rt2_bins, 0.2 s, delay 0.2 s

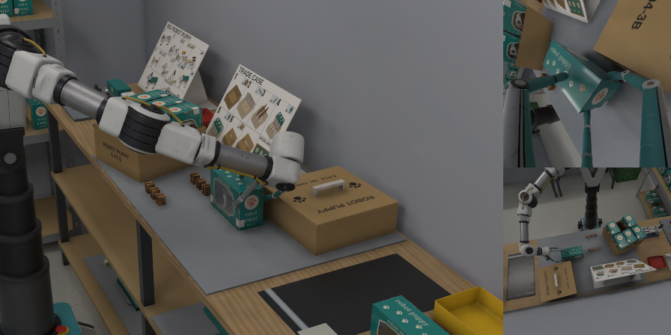R 590 -337 108, -4 70 -71, 4 -71 -71, 86, tips 0 -48 199, 43 25 200, -44 25 200. Base. Camera -202 -2076 1044, 38 83 -41, 91 -41 1

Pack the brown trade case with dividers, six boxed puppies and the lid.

0 128 128 128 128 128 128 159 128 128 127 123 125 127 133 125 127 128 128 128
